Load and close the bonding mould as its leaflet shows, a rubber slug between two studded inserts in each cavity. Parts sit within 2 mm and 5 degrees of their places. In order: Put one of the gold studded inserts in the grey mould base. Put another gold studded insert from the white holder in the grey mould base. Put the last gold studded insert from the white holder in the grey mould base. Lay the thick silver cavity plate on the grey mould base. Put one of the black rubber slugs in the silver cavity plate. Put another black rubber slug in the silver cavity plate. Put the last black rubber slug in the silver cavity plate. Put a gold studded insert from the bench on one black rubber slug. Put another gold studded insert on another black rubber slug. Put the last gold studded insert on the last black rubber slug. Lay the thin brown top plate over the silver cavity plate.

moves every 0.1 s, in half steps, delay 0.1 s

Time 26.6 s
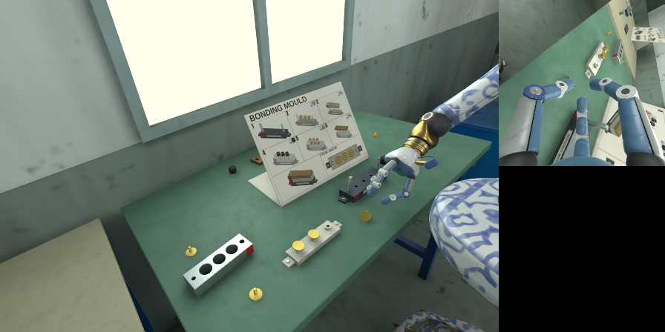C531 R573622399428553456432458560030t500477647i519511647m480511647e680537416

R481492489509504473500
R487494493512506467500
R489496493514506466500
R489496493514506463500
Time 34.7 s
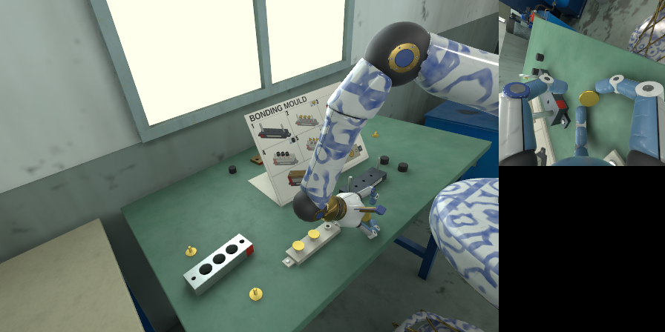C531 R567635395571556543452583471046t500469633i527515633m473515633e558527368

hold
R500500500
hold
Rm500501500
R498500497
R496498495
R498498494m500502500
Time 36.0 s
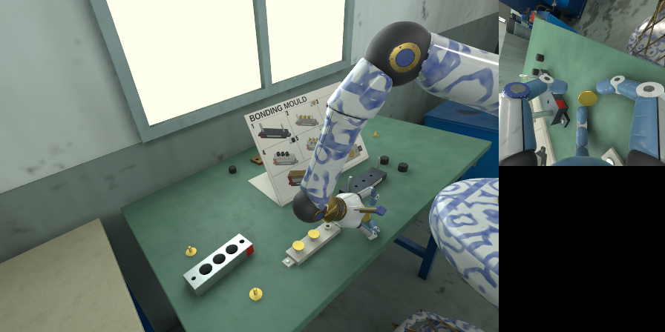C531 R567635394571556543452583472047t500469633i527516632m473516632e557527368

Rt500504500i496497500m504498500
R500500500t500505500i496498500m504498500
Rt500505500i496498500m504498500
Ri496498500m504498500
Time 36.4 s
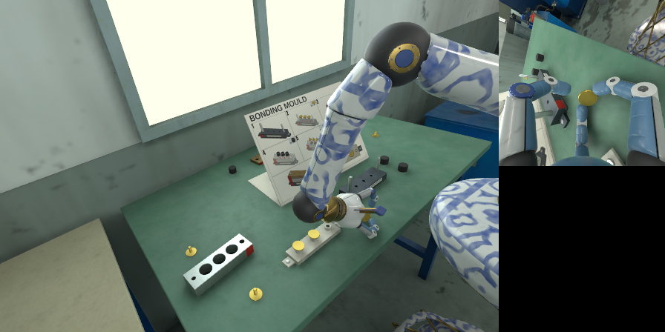C531 R567635394571556543452583472035t500475633i522512632m478513632e557527368

Rt500503500i496498500m504498500
Rt500503500i500501500m499500500
Rt500503500
Rt500503500
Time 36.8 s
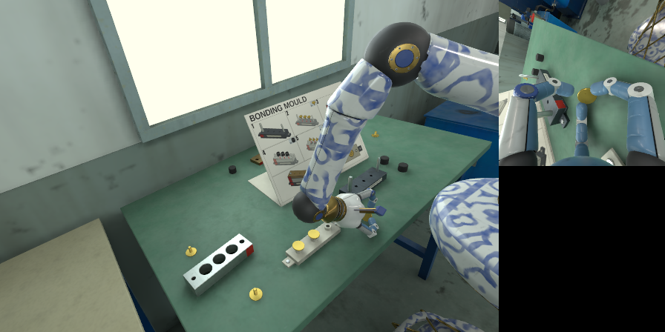C531 R567635394571556543452583471029t500479633i520511633m480511633e557527368

Rt500504500
hold
Rt500503500
Rt500503500
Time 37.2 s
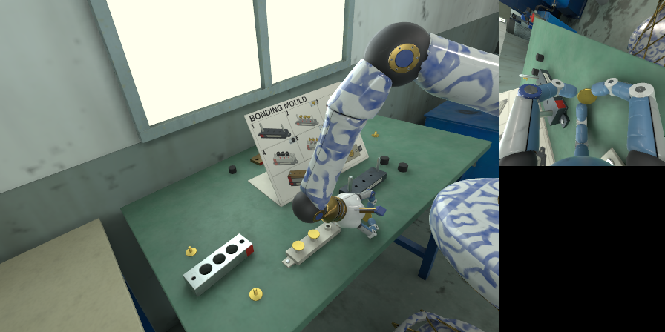C531 R567635394571556543452583471027t500483633i520512633m479512633e557527368

Rt500503500i500499500
Rt500503500
Rt500503500
Rt500503500
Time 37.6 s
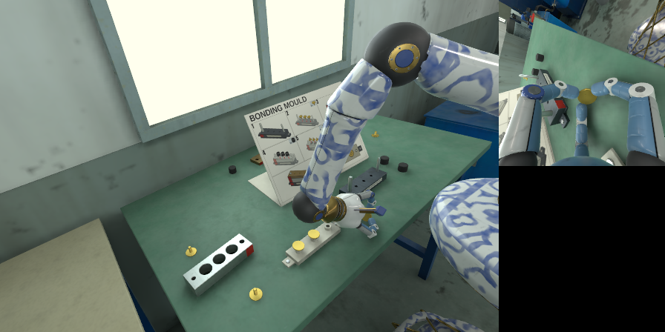C531 R567635394571556543452583471025t500487633i521512633m479512633e557527368

Rt500504500
Rt500504500
Rt500501498i496498498m504498498
Rt500501497i494497497m505497497
R500502500t500502497m506497497
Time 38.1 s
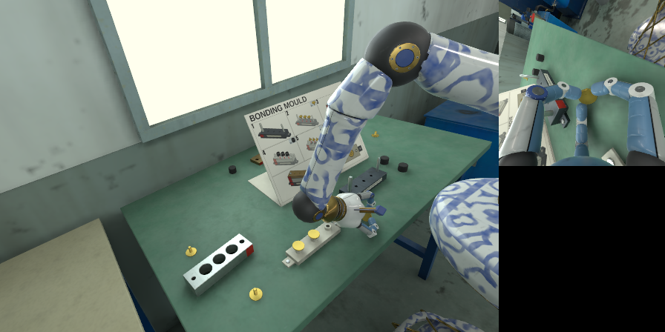C531 R567635394571556543452583472022t500490633i520511633m479512632e557527368

R500502500t500503498i494498497
R500504500t500504498i493498497m507497497
Ri493497497m508496497
R500506500t500505497i492497496m509496496
Rt500506497i491497496
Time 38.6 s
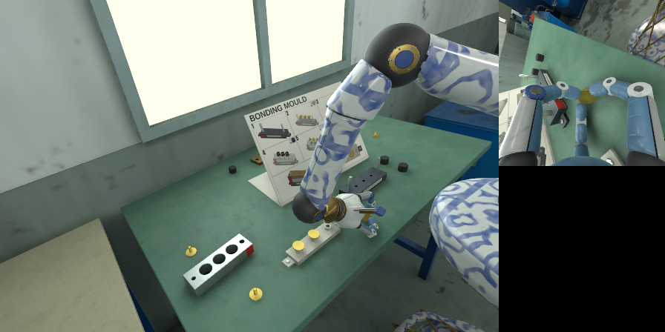C531 R566636394571555543452583472022t500489632i520509632m479511632e557527368

Rm510496495
Rt500507496i490497495m511496494
hold
Rt500508495i489497494m512495493
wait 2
R501502502
R501498502
R501494502
R502488499
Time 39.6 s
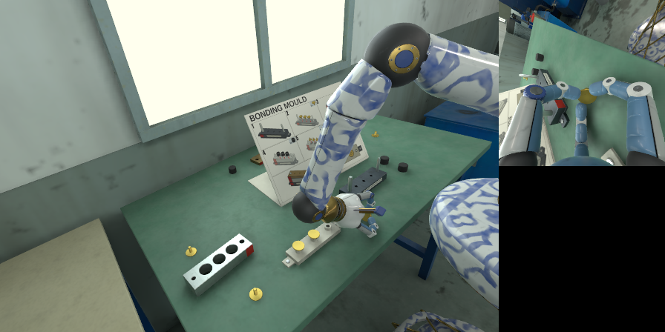C531 R566635394571556543452583471022t500489632i520509632m479511633e557527368

R502472499i488496494m512493493
R500456500498500501500
R501446502493500511500
R503448500489502521500
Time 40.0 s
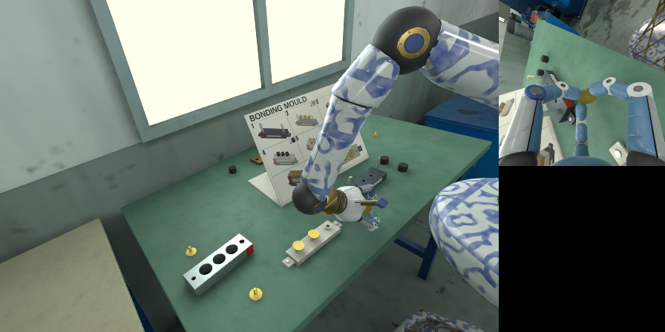C531 R567629394570557542451582470022t500489632i520510632m479511633e560522368

R503456500484502528500
R501464502479500532500
R504470502479500535500t500507496m512492492
R504472502479502535500
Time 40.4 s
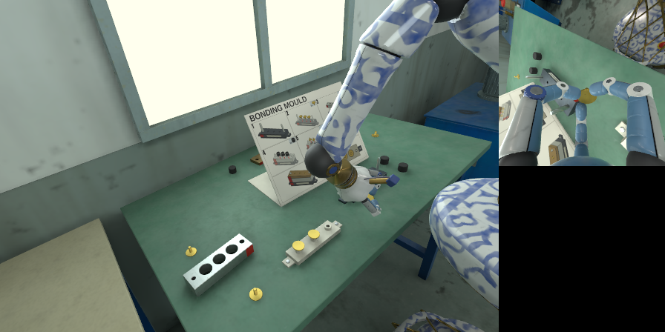C531 R566620394556576533435565461022t500489632i520510632m479511633e572505371

R504474502479502535500
R502474503479500535500
R504474502479500535500
R503474500479500535500
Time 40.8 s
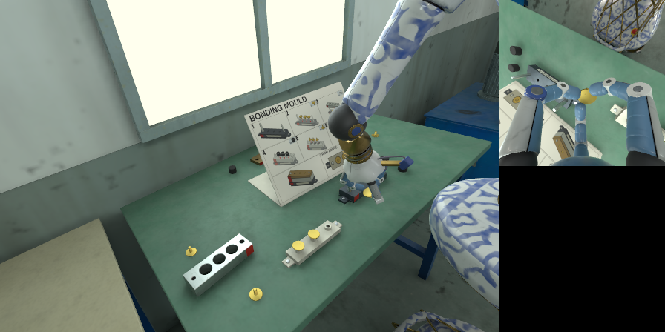C531 R566615394534592521421540453022t500489633i519510632m478510633e589492373

R503474500479502535500
R504476502481502530500
R504476502483500526500
R501480502486500521500
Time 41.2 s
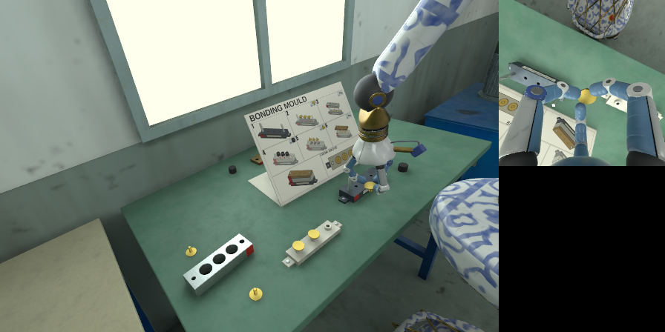C531 R566610394511599507415513450021t500489633i519510632m478510633e606484373

R501488502490500516500
R501498502493500511500
R500500500497500505500
R500500500
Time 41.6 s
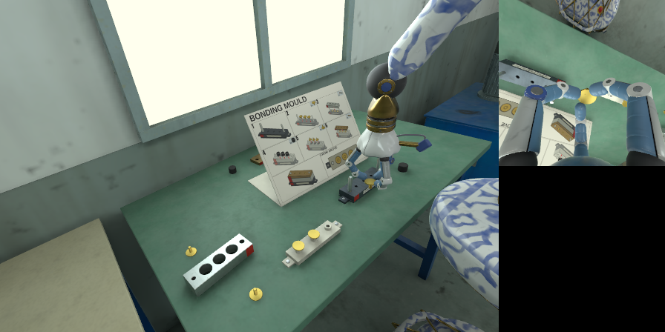C531 R567608394500600501414501449021t500489633i519510632m478510633e613481372

hold
hold
R502504516i490496495m513494491
R504508538498496501500
R508514568498492501500
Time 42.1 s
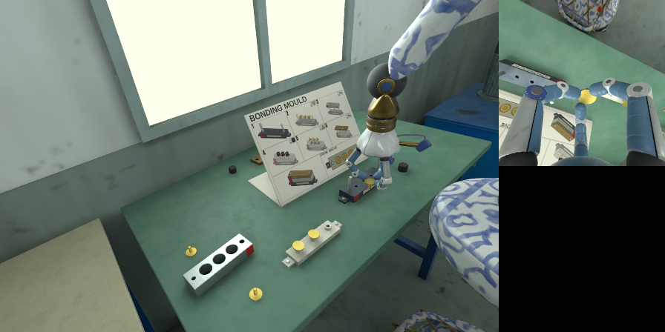C531 R567608395500600500414500449021t500489633i519510632m478510633e613482373

R509520589500490500500
R511524598500488500500
R510526594500490500500
R511526578502492499500
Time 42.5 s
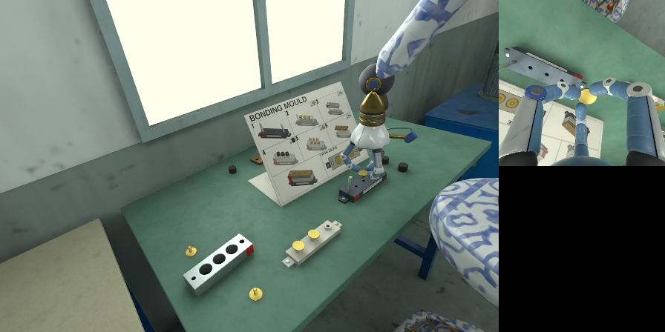C531 R568612412500600499418499443021t500490633i520510633m479510633e612486384

R507528558
R503526533503498500500
R501524512
R501514502
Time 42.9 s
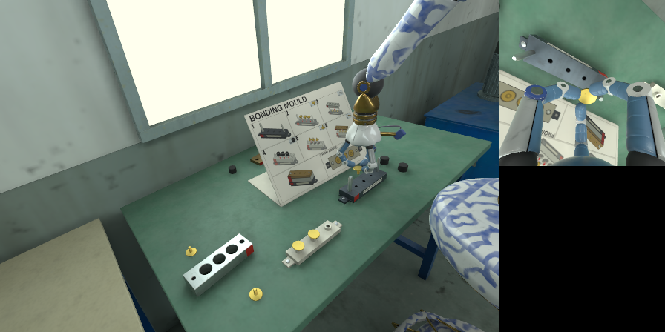C531 R570618426500600499420500440021t500490633i520509633m479510633e610492394

R500506500
hold
hold
hold
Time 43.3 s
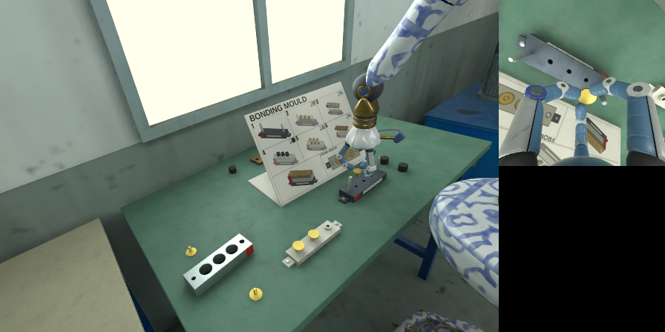C531 R570620426500600500420500440021t500490633i520509633m479510633e609493395

R500512500
R498526501
R498530501
R498526501
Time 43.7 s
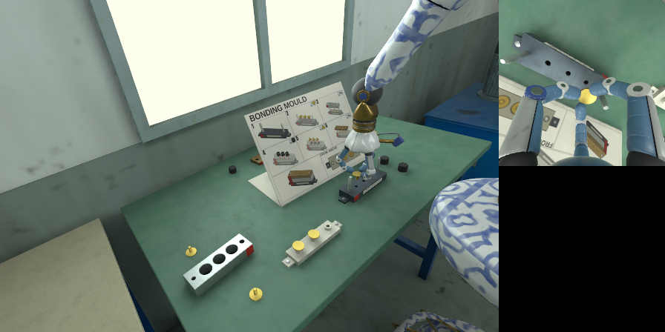C531 R570624426500600500420500440021t500490633i520509633m479510633e608494396

R500516500
R500508500
hold
hold
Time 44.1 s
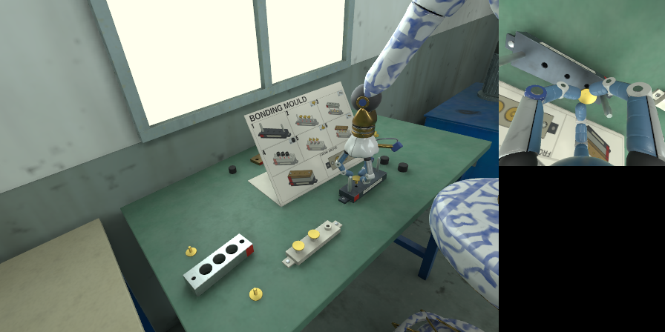C531 R570627426500600500420500440021t500490633i520509633m479510633e606497398

hold
R500500500
R500504497m513492491
R500508497
R502508499
R501508502t500506496i491498496m511493492
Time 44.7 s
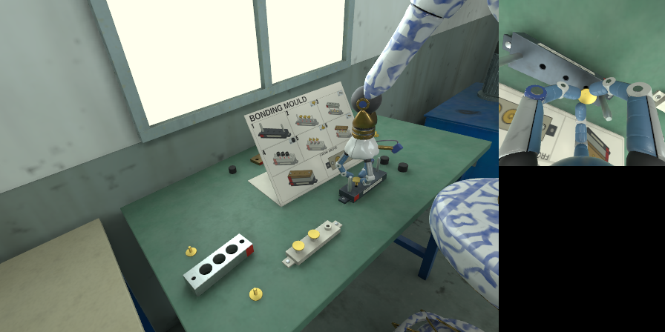C531 R570628426500600500420500440021t500489633i520509633m479510633e606497399

R500510500t500505497i493499497m510494493
R500510500
R500508500
R500508500
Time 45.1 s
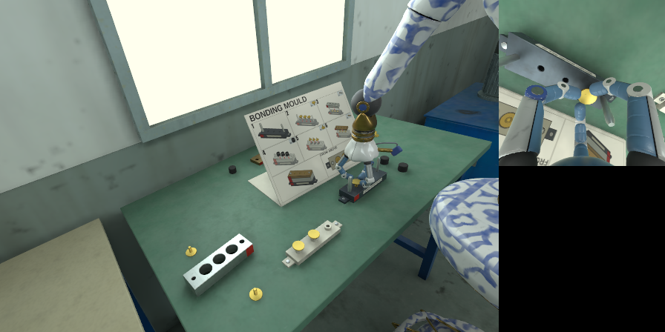C531 R570630426500600500420500440021t500490633i520510633m479508632e605498400

R500508500i493497496m510497494
R500510500
R499510498
R499506498
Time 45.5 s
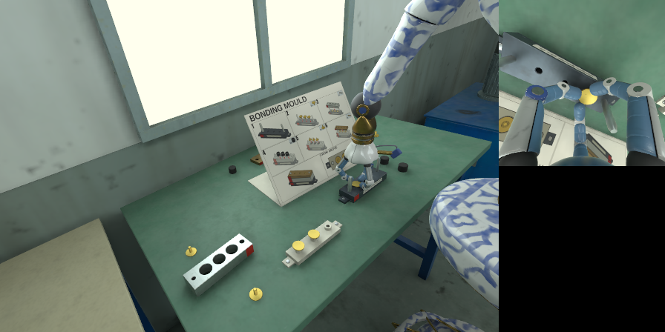C531 R570632426500600500420500440020t500491633i520510633m479508631e604500401

Rt500503498i492497496m510498495
Rt500504497i491496495m511498494
Rt499505496i490496494m512498493
Rt499506496i488495493m513497493
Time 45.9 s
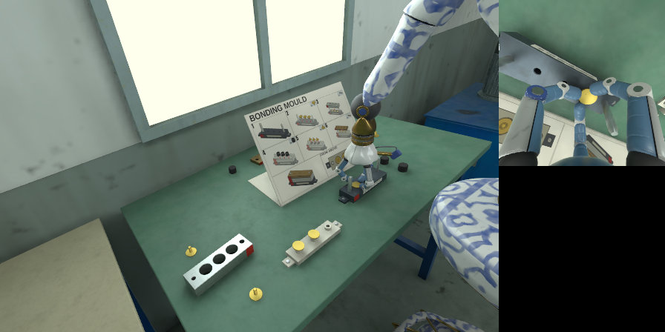C531 R570633426500600500420500440021t500490632i520510633m479508631e603500401

Rt500503498i494497497m507498497
R500502500t500500501i499500500m500499500
Rt500499500i501501500m499500500
Rt500498500i502501500m498501500
Rt500497500i503502500m498502500
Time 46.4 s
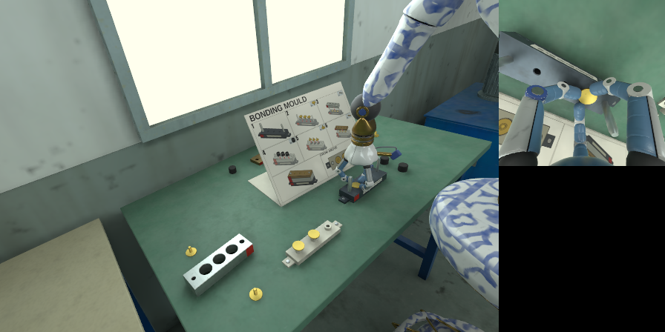C531 R570633426500600500420500440021t500490633i520510633m478508631e603500401

R502500499t500494500i503502500m496503500
Rt500484501i507505500m493507504
R500492500t500490500i502502500m497505501
R500474500t500489499i505504502m494506505
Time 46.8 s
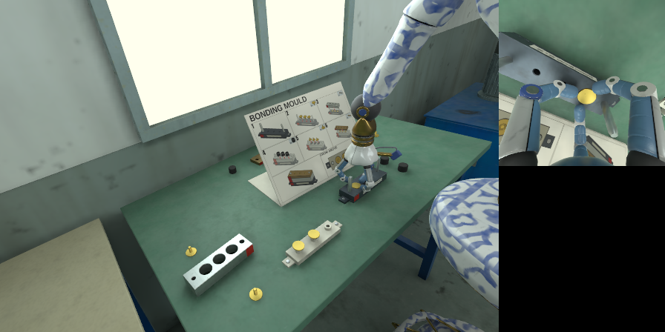C531 R570633426500600500420500440033t500482633i524513633m474511632e603500401

R495454494t500494499i503503501m496504503
R486438486500502500500t500495500i502502499m498502501
R474434470500504500500i499500498m502500498
R455440449500508500500i498499498m503499496
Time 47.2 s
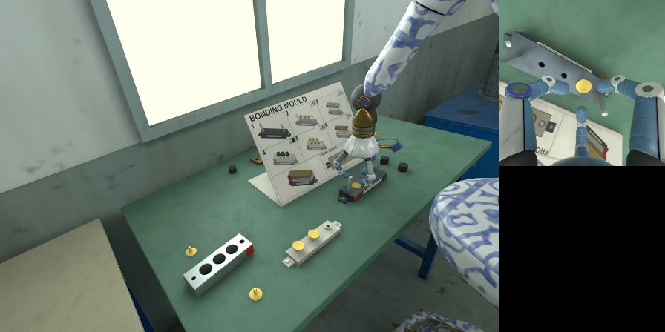C531 R569624424500600500420500440049t500471632i528516634m469517636e606495396

R440454433499510498500m503498497
R428468422499512498500i499499500m503499499
R422482414498514501500
R421490409498516501500m501500500
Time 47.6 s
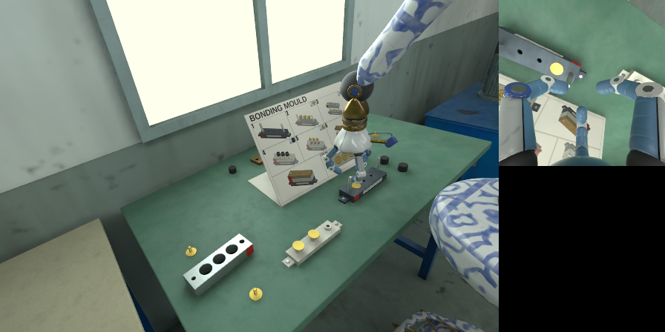C531 R556614411501600501416501446045t500470633i527515632m473515633e604490386

R419498411500514500500
R418504409500514500500
R422512414498512501500
R431518422498510501500
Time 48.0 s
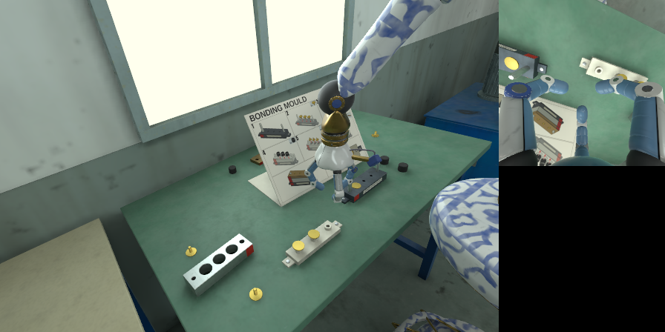C531 R539613391501600500410501456045t500470633i526515632m474515633e593491378

R443528438501508502500
R460536455501506502500
R476538473
R491532489
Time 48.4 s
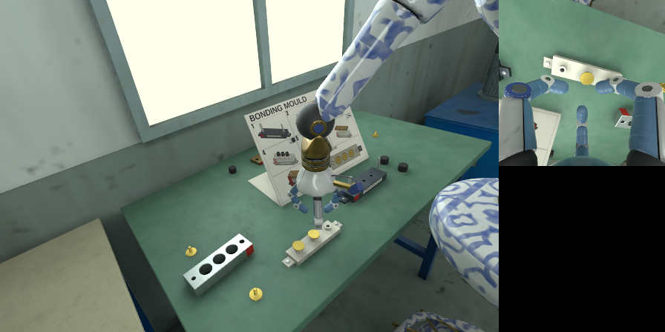C531 R527619377501600501408501462045t500470633i526515632m474515633e582497373

R498522497498500501500
R500510500
hold
R501500502
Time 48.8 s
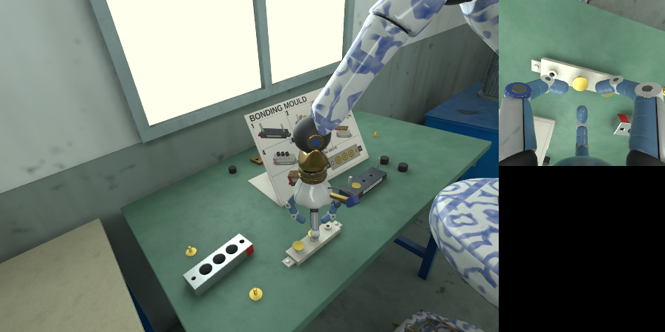C531 R525624375500600500407500462045t500470633i526515632m474515633e579500373

hold
hold
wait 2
R501514502
R500530503
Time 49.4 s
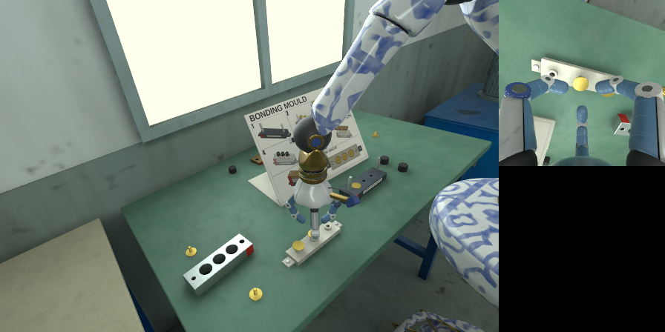C531 R525624375500600500407500462045t500470633i526515632m474515633e579500373

R500534503
R500528500
R502518499
R500510500
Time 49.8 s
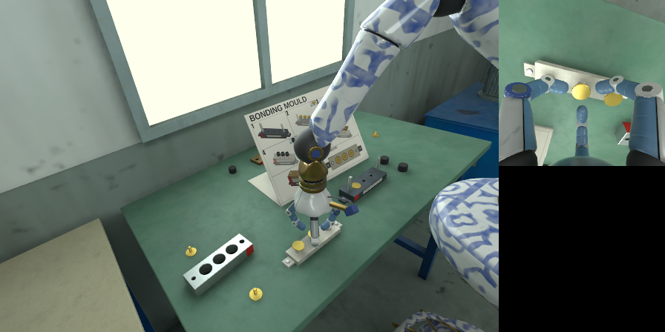C531 R525631376500600500407500462045t500470633i526515632m474515633e575504374

hold
hold
hold
Rt500506500i496498500m504497500
hold
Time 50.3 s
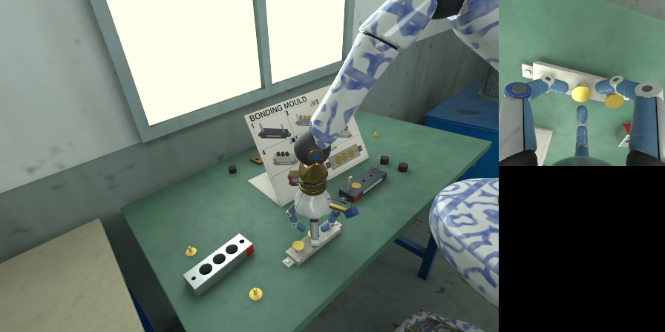C531 R525632376500600500407500462044t500470633i526515632m474515633e575504374

Rt500505500i496498500m504497500
Rt500504500i496498500m505497500
Ri496498500m505498500
Rt500503500i496498500m505498500
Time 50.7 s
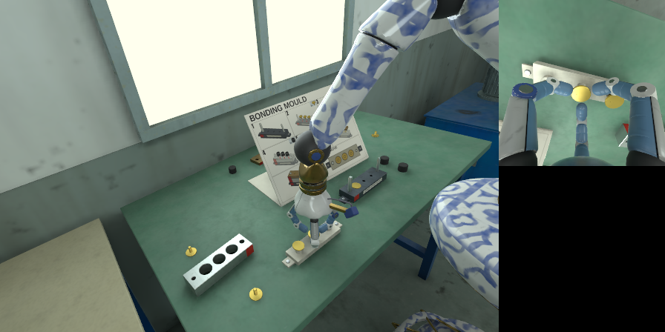C531 R525632376500600500407500462031t500477633i521512633m480511633e575504374

Rt500503500i496497500m505497500
Rt500503500i496497500m504497500
Rt500498500i496497500m500500499
Rt500501499i498499499m502498498
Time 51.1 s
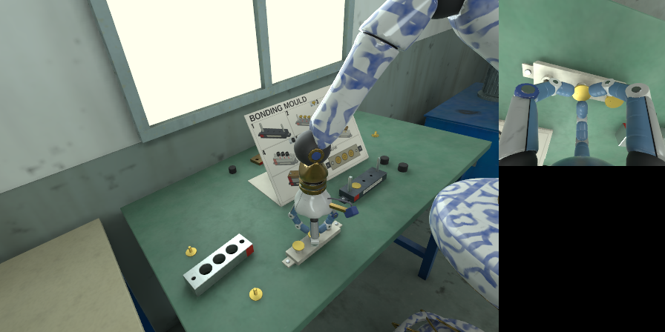C531 R525632376500600500407500462024t500479633i517510633m484510633e575504374

Rt500504497i495498496m506497496
Rt500504498i496498497m506497497
Rt500504498i495497497m507496497
Rt500505497m507495496
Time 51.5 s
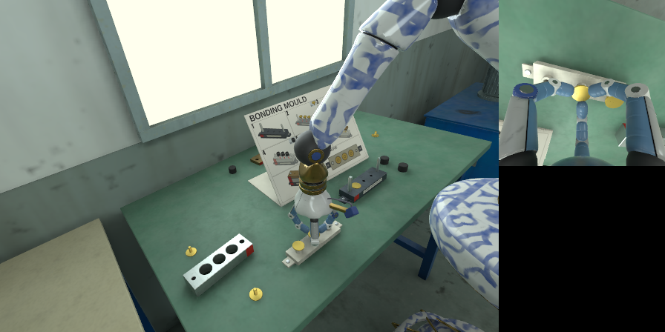C531 R525632376500600500407500462024t500479633i517509632m483510633e575504374

Ri493497496m508495495
Rt500506497i493496496
Ri492496495m509494494
hold
R500496500
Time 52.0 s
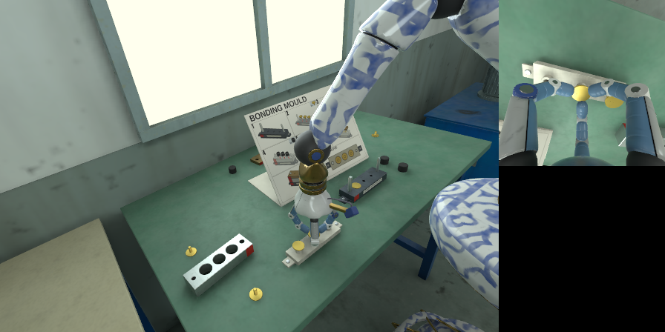C531 R525632376500600500407500462024t500479633i517509632m484510633e575504374

R500492500
R500490500
R500482500
R500468500
